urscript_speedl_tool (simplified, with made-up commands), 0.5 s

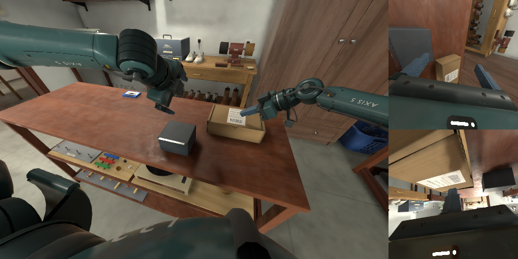R 203 300 442, -63 65 43, -48 11 -87, 0. L -56 200 400, 20 70 68, 37 -70 61, 110. Base. Head 17 41. Camera 412, 0 66 75, 100 0 0

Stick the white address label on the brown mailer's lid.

right: speedl(in_tool([0.055, 0.037, -0.253, 0.18, 0.29, 0.13]), a=5)
right: rq_move(156)
left: speedl(in_tool([-0.001, 0.000, -0.001, 0.00, 0.00, 0.00]), a=5)
left: rq_move(1)
set_base([0.000, 0.000, 0.000])
set_head([0.00, 0.00])
